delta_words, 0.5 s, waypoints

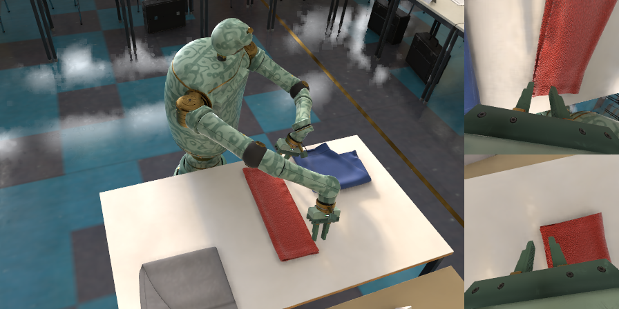R 376 1298 897, -5 93 -37, -95 -16 -26, 29. L 252 1308 1284, -40 91 -13, -88 -42 -23, 31. Base. Camera 2150, 3 70 71, 100 -4 0

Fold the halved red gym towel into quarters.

R left 27 up 48 near 7 tipaway 7 cw 15 tipright 14 open 8 L right 42 up 25 away 16 tipaway 5 ccw 1 tipright 15 open 4
